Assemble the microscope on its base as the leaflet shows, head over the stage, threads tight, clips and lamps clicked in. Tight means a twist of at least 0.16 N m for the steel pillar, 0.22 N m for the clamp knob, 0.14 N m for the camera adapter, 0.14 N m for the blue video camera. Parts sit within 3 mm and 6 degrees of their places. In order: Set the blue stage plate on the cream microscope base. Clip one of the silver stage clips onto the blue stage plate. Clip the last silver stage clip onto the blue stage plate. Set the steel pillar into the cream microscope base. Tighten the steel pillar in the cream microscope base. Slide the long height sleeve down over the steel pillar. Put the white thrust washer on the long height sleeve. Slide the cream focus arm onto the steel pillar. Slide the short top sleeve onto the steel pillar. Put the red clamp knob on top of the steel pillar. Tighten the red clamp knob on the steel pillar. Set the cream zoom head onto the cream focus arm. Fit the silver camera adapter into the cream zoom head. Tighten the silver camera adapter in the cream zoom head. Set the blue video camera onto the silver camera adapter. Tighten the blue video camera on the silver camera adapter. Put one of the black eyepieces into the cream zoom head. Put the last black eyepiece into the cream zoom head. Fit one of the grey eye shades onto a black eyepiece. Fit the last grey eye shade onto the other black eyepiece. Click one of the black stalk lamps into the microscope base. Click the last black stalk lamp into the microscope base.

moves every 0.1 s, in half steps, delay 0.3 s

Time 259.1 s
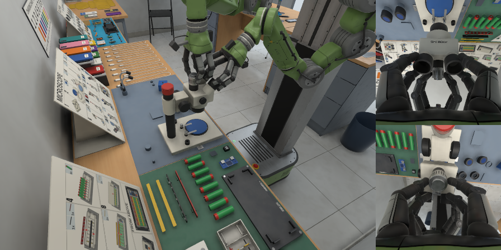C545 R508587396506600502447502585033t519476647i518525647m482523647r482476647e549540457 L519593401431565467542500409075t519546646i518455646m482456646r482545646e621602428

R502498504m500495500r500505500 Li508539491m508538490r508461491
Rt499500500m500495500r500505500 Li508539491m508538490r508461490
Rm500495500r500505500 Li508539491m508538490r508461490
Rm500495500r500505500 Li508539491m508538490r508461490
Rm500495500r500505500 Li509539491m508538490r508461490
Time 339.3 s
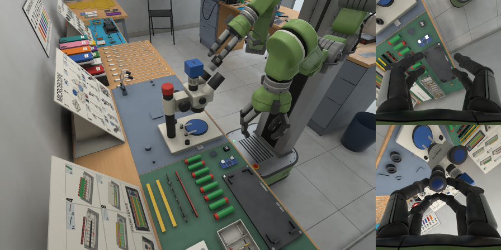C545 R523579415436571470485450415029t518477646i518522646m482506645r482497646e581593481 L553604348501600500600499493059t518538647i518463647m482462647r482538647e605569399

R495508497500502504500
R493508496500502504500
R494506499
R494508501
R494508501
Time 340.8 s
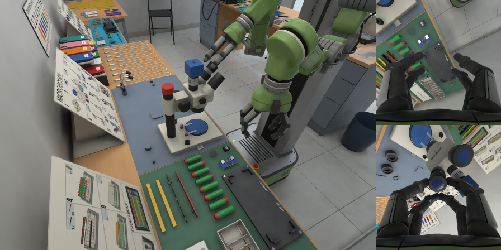C545 R519584413434569471485450415029t518477646i518522646m482506645r482497646e580595481 L553604348501600500600499493059t518538647i518463647m482462647r482538647e605569399

hold
hold
hold
Rt500521492i500469486m500472483r500528482
Rt500507498i500489497m500490496r500510495
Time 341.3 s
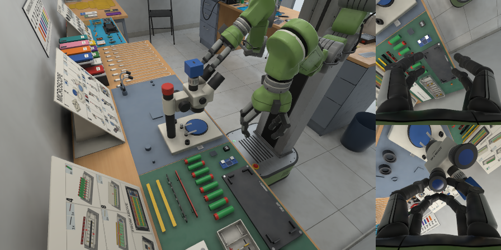C545 R517586412434569470485449415029t518477646i518522646m482506645r482497646e579596481 L553604348501600500600499493059t518538647i518463647m482462647r482538647e605569399

Rt500499500i500500501m500501500r500499500
Rt500499500i500501500
Rt500499500i500501500m500501500r500499500
Rt500498499i500502499m500501499r500499499
Rt500495500i500505500m500507500r500494500
Rt500490500i500508499m500516500r500484500
Rt500493501i500505500m500518501r500480501
Rt500498501i500501500m500514501r500483501
R502496504t500502500r500490500
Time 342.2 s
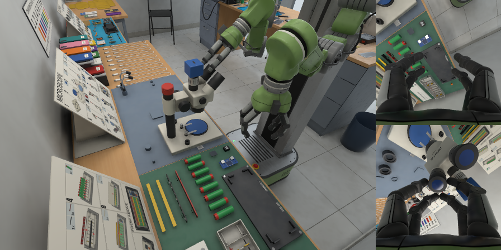C545 R517586412434569471485450415037t518472645i518526646m482510646r482493646e579596482 L553604348501600500600499493059t518538647i518463647m482462647r482538647e605569398

R514484508t500504500m500503500
R527472514t500499500i500504500m500506500r500494500
R530470516499500497500r500494500
R527474517501502494500
R518480521504504486500
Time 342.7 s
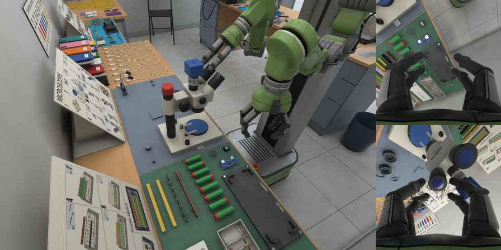C545 R518585412434569470485449415046t518468646i518529646m482528647r482472646e580596481 L553604348501600500600499493059t518538647i518463647m482462647r482538647e605569399

R507486526505506477500
R491490534507508469500m500501500
R478492543509508466500
R466498547509508466500
R456506548508510465500
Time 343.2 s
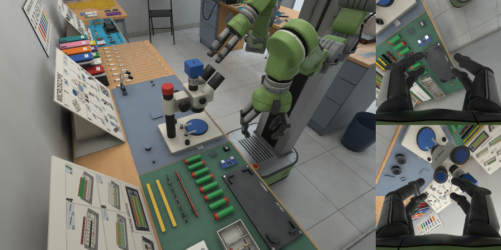C545 R524579417440576473479453414052t518466646i518533646m482533647r482466647e579590480 L553604348501600500600499493059t518538647i518463647m482462647r482538647e605569398

R450522547509510466500
R449540541511510467500
R451562533510510469500
R457580527509510470500
R468594520509508475500
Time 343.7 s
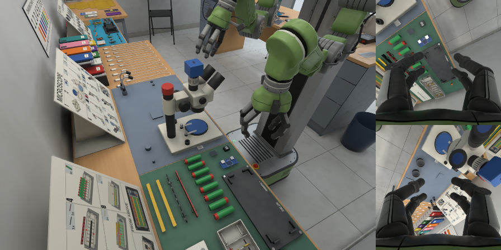C545 R515581428465592484459470414052t518466646i518534646m482534647r482466647e570574485 L553604348501600500600499493059t518538647i518463647m482462647r482538647e605569399

R480600513507506481500
R489602510507504485500
R494602506505504489500
R498602503504504490500
R501602503503502492500
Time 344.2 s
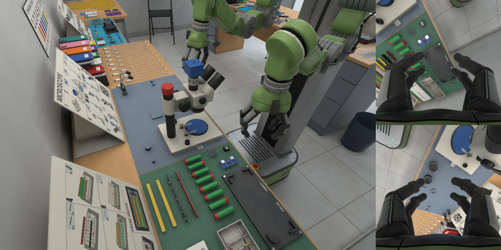C545 R505603434489599495447490416052t518466646i518534646m482534647r482466647e561576486 L553604348501600500600499493059t518538647i518463647m482462647r482538647e605569399

R502596501501502494500
R502588501500502496500
R502564501
R501542503
R501520503
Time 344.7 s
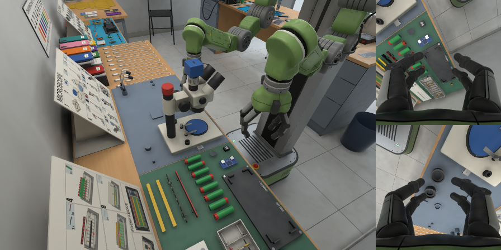C545 R505631435499600500444500417052t518466646i518534646m482534647r482466647e559591486 L553604348501600500600499493059t518538647i518463647m482462647r482538647e605569399

hold
R502500501
hold
hold
R501498503
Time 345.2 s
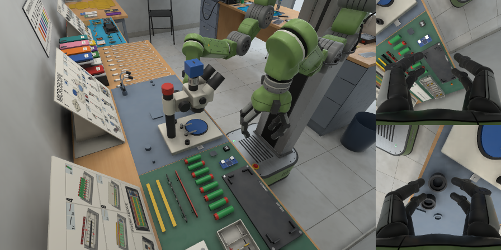C545 R504641435500600500444500417052t518466646i518534646m482534647r482466647e560596487 L553604348501600500600499493059t518538647i518463647m482462647r482538647e605569399

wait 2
R502514504
R504528505500502500500
R505532503
R502526501
R502516501
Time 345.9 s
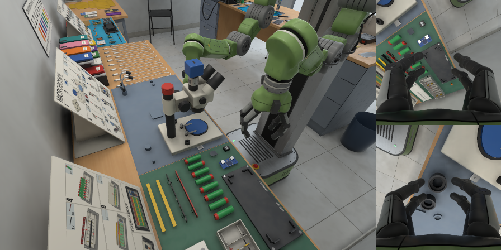C545 R505642435500600500444500417052t518466646i518534646m482534647r482466647e560596487 L553604348501600500600499493059t518538647i518463647m482462647r482538647e605569399

hold
hold
Rt500503500i500498500m500497500r500503500
Rt500505500i500495500m500495500r500505500
Rm500495500r500505500
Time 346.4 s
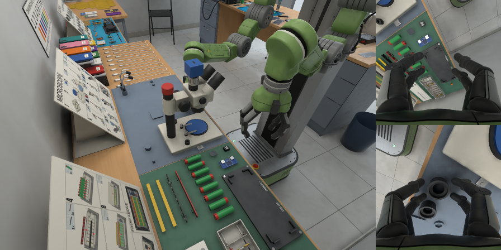C545 R505649435500600500443500418052t518466646i518534646m482534647r482466647e561598488 L553604348501600500600499493059t518538647i518463647m482462647r482538647e605569399

Rt500505500i500495500m500495500r500505500
R501498503t500505500i500495500m500495500r500505500
Rt500505500i500495500m500495500r500505500
Rt500505500i500496500m500495500r500505500
Rt500505500i500496500m500495500r500505500
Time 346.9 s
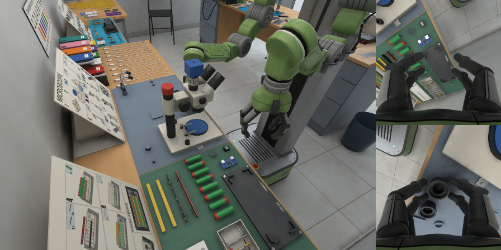C545 R505648435500600500443500418040t518472646i518528646m482528647r482472647e561598488 L553604348501600500600499493059t518538647i518463647m482462647r482538647e605569399

Rt500505500i500495500m500495500r500505500
Rt500504499i500495499m500494498r500506499
Rt500512496i500482494m500481493r500518494
Rt500520491i500471487m500470486r500529487
Rt500522490i500469486m500468485r500531485
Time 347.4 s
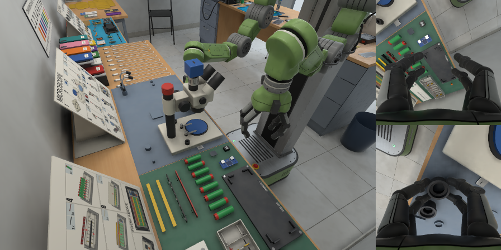C545 R505648435500600500443500418030t518478647i518524647m482523647r482477647e561598488 L553604348501600500600499493059t518538647i518463647m482462647r482538647e605569399

Ri500471487m500470486
Rm500471487r500529486
hold
hold
R501480503
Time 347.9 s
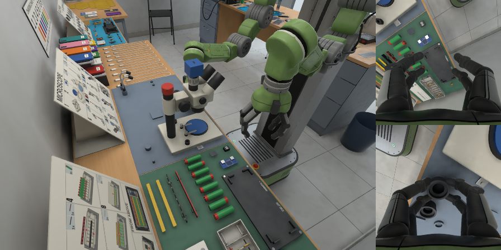C545 R505648435500600500443500418025t520480646i518521646m482520645r482480646e561598488 L553604348501600500600499493059t518538647i518463647m482462647r482538647e605569399

R501460503500498500500
R503436502499496502500
R506418501500494504500
R508402503499492506500
R515396502497488508500
R522396502496486510500
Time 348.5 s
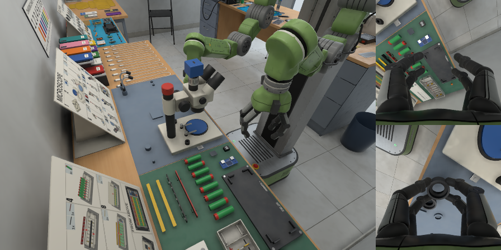C545 R505639435499600499445499417025t520480646i518521646m482520645r482480646e560596487 L553604348501600500600499493059t518538647i518463647m482462647r482538647e605569399

R527396502498484511500
R534398502496480514500
R542402500497474517500
R553408495496470521500
R558414489498466527500i501471486m501471487r501529486
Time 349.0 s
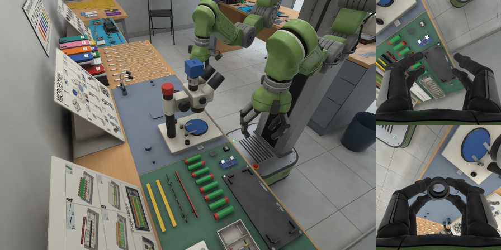C545 R510611435490599495455491411025t520480646i518521646m482520645r482480646e563586488 L553604348501600500600499493059t518538647i518463647m482462647r482538647e605569399

R558430482498464529500i501471486m501471487r501529486
R556444474500464531500i501471486m501471487r501529486
R552458462502464532500i501471486m501471487r501529486
R548466452503464533500i501471486m501471487r501529486
R543470442505466534500t498520491i501471486m501471487r501529486
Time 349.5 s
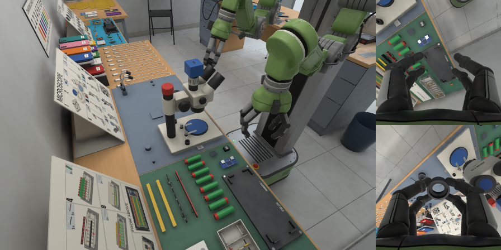C545 R523590432470594486487481403024t520480646i518521645m482520645r482480646e575578491 L553604348501600500600499493059t518538647i518463647m482462647r482538647e605569398

R538472432505466534500i502471486m502471487r502529486
R531476420507468535500i502471486m502471487r502529486
R524480416507470535500i502471486m502471487r502529486
R514486424506474532500i502471486m502471487r502529486
R504492441505478526500i502471486m502471487r502529486
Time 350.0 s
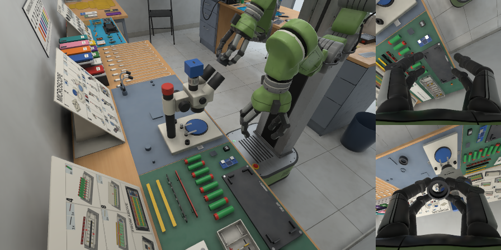C545 R533581416449582476523487404025t519480646i518521645m482520645r482480646e583581486 L553604348501600500600499493059t518538647i518463647m482462647r482538647e604569398

R495502466504486517500i502471486m502471487r502529486
R489510488i502471486m502471487r502529486
R489510498i502471486m502471487r502529486
Ri502471486m502471487r502529486e504470528
R500500504499500502500i502471486m502471487r502529486
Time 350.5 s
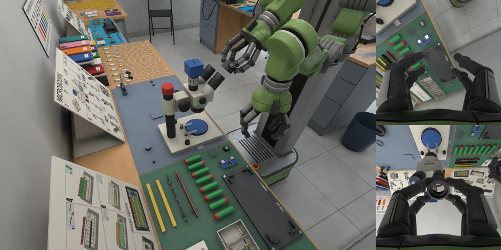C545 R535579399436571471542500409025t519480646i518521645m482520645r482480646e586583477 L553604348501600500600499493059t518538647i518463647m482462647r482538647e604569399

Ri502471486m502471487r502529486
R501500503i502471486m502471487r502529486
Ri502471486m502471487r502529486
Ri502471486m502471487r502529486
Ri502471486m502471487r502529486
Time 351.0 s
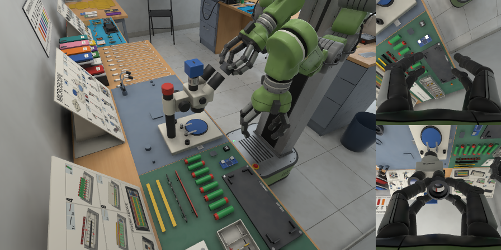C545 R534580399436571470542500409025t519480646i518521645m482520645r482480646e586584477 L553604348501600500600499493059t518538647i518463647m482462647r482538647e605569399

Ri502471486m502471487r502529486
R497504501i502471486m502471487r502529486
R493510500498498499500i502471486m503471487r502529486
R493510500i503471486m503471487r503529486
R493508500i503471486m503471487r503529486
R496506500i503471486m503471487r503529486
R496506500i503471486m503471487r503529486
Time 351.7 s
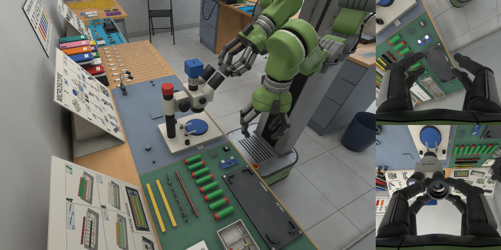C545 R532582399436571469543499410025t519480646i518521645m482520645r482480646e585584477 L553604348501600500600499493059t518538647i518463647m482462647r482538647e605569399

R494506499i503471486m503471487r503529486
R494506499i503471486m503471487r503529486
Ri503471486m503472487r503529486
Ri503471486m503472487r503529486
Ri503471486m503472487r503529486
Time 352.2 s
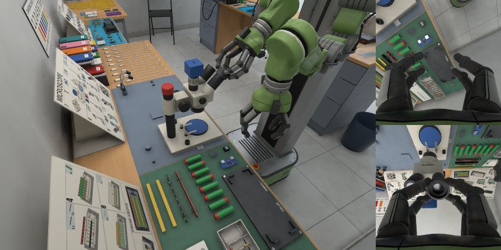C545 R531584398436571469543499410025t519480646i518521645m482520645r482480646e585585477 L553604348501600500600499493059t518538647i518463647m482462647r482538647e605569399

Ri503471486m503472487r503529486
R501500503i503471486m503472487r503529486
R496502502i503471487m503472488r503529487
R494504501i503471487m503472488r503529487
R493506500i503471486m503472487r503529486
R496506500i503471486m503471487r503529486
Ri503471486m503471487r503529486
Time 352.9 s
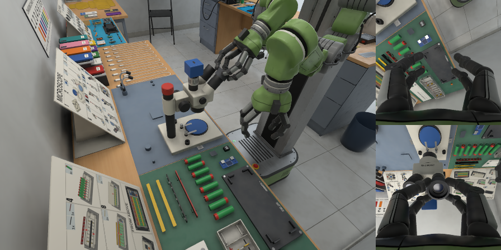C545 R530585397436571469543499410025t519480646i518521645m482520645r482480646e584586477 L553604348501600500600499493059t518538647i518463647m482462647r482538647e605569399

Ri503471486m503471487r503528487
Ri503471486m503471487r503528487
Ri503471486m504471487r503528487
Rt499515494i503477491m503478492r503522491
Rt499505498i501492498m501492498r501508498
Rt500499500i500501500m500501500r500499500
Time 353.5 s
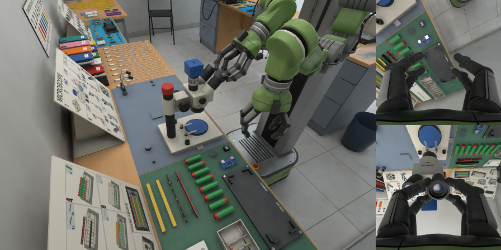C545 R529585397436571469543499410025t519480645i518521646m482521646r482480646e584586477 L553604348501600500600499493059t518538647i518463647m482462647r482538647e604569398

Rt500499500r500499500
Rt500499500i500501500m500501500r500499500
Rt500498500i500501500m500502500r500499500
Rt500495500i500505500m500506500r500494500
Rt499493500i500507500m500507500r500493500
hold
Rt499497501i500503501
R504494505r500499501
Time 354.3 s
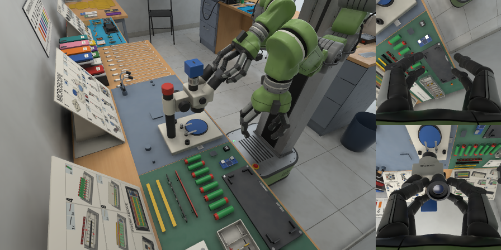C545 R529586397436571469543499410036t519474646i518526646m482526646r482474646e584586477 L553604348501600500600499493059t518538647i518463647m482462647r482538647e604569398

R515482510
R525470516t500497500i500503500m500503500r500496500
R523466519t500496500m500504501r500496500
R513468525499504497500i500503500
R497468543492514486500m500502500
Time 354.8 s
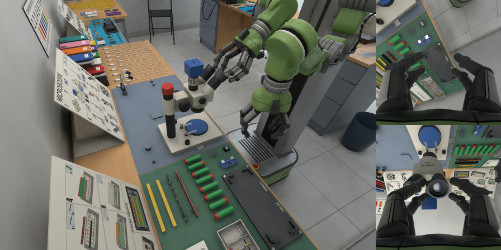C545 R531584398436571469543499410045t518470647i518531647m482530646r482470647e584586477 L553604348501600500600499493059t518538647i518463647m482462647r482538647e605569399

R483474562486528473500
R473492577483538466500
R469512584484542462500
R465530587485546460500
R463542586485548460500
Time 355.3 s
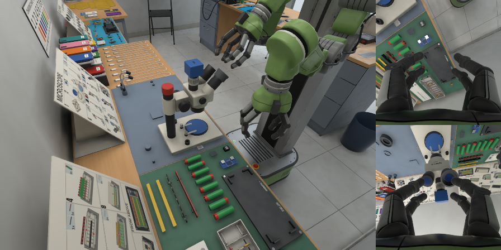C545 R531576408442576472530488405052t518466647i518534647m482534647r482466647e584582479 L553604348501600500600499493059t518538647i518463647m482462647r482538647e604569399

R460552583488550462500
R455560580492550464500
R449566574493552465500
R448570569495552466500
R444572559498552468500
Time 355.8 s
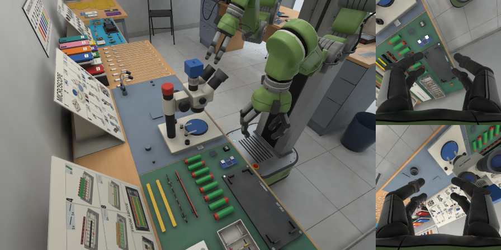C545 R522587431461590481481472406052t518466647i518534647m482534646r482466647e577583489 L553604348501600500600499493059t518538647i518463647m482462647r482538647e605569398

R440576555500552469500
R438582544502552471500
R439586533504550474500
R447592521505544480500
R457596513505536484500
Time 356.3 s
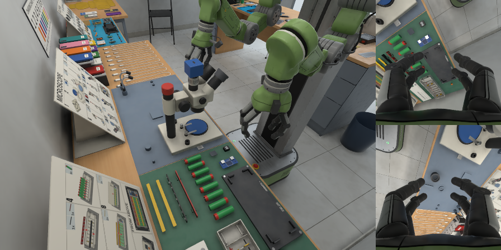C545 R507607447484598492433483428052t518466647i518534647m482534646r482466647e568585495 L553604348501600500600499493059t518538647i518463647m482462647r482538647e605569398

R471596505505526489500
R485590502503518495500
R496568500501510498500
R502544501499502502500
R503522499
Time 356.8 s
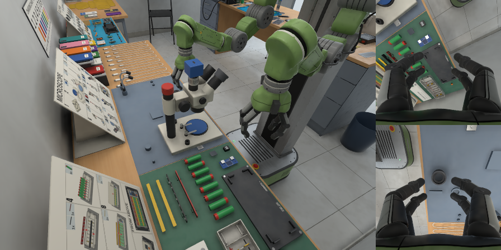C545 R496633451501600500411501454052t518466647i518534647m482534646r482466647e556594493 L553604348501600500600499493059t518538647i518463647m482462647r482538647e605569399

R503508499
R502500501
hold
hold
hold
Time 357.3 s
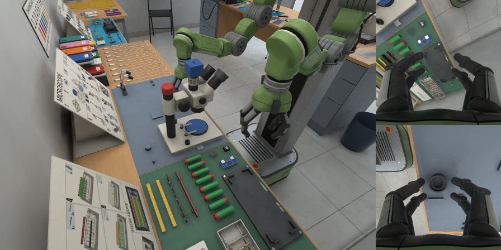C545 R495641451501600500410500457052t518466647i518534647m482534646r482466647e557599493 L553604348501600500600499493059t518538647i518463647m482462647r482538647e605569399

hold
hold
R502498501
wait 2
R502514501
R502528501
R503534502500502500500
R502528501
R502516501
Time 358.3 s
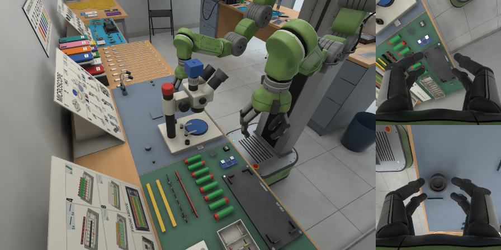C545 R495642451500600500410500456052t518466647i518534647m482534646r482466647e557599493 L553604348501600500600499493059t518538647i518463647m482462647r482538647e605569399

hold
hold
Rt500503500i500497500m500497500r500503500
Rt500505500i500495500m500495500r500505500
Rt500505500i500495500r500505500
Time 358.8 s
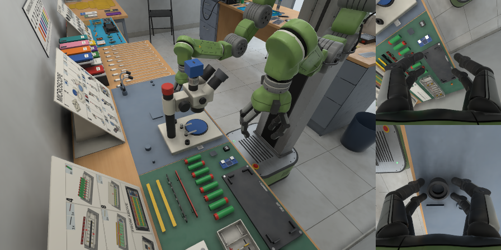C545 R496649450500600500410500457052t518466647i518534647m482534646r482466647e558601494 L553604348501600500600499493059t518538647i518463647m482462647r482538647e605569399

Rt500505500i500495500m500495500r500505500
Rt500505500i500495500m500495500r500505500
Rt500505500i500495500m500495500r500505500
Rt500505500i500495500m500495500r500505500
Rt500505500i500495500m500495500r500505500
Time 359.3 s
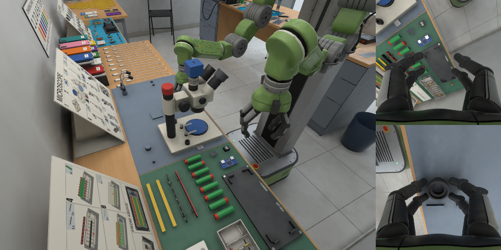C545 R496649450500600500410500457039t518472647i518528647m482529646r482472647e558601494 L553604348501600500600499493059t518538647i518463647m482462647r482538647e605569399

Rt500505500i500494500m500495500r500505500
Rt500505498i500493498m500493498r500507498
Rt500513495i500481493m500481493r500519493
Rt500521491i500470486m500470487r500530486
Rt500522490i500469485m500469485r500531485
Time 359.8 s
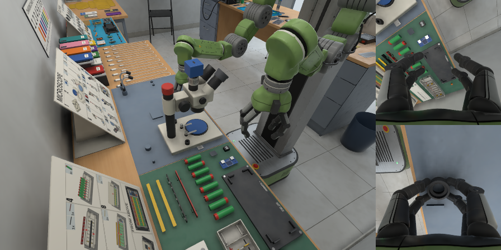C545 R496648450500600500410500457029t518478647i518523647m482524647r482477647e558601494 L553604348501600500600499493059t518538647i518463647m482462647r482538647e605569399

Rm500470487r500530486
Rt499520491m500471487
hold
Rm500472487
R501494503
